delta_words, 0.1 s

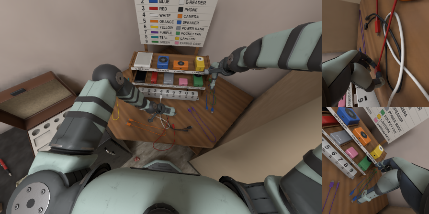R 233 384 386, 0 100 0, 10 0 100, 81, tips 13 -10 103, 18 89 104, 3 90 105, -11 90 102. L 65 671 371, 17 83 53, -96 0 29, 5, tips 15 -25 90, 15 -50 92, 5 -37 57, -9 -35 51. Base. Head 5 58. Camera 1478, 0 85 52, 100 0 0

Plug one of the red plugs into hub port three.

R right 0 L left 1 up 26 away 1 close 5t500493498i501507496m500500498r500499498 B500500500
